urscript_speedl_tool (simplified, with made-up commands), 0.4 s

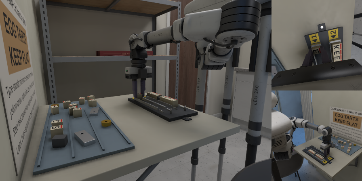R 12 157 698, 0 100 0, 89 0 46, 25. Base. Camera 194, 0 20 98, 100 2 0

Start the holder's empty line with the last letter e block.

speedl(in_tool([0.000, 0.000, 0.000, 0.00, 0.00, 0.00]), a=5)
rq_move(162)
set_base([0.000, 0.000, 0.000])
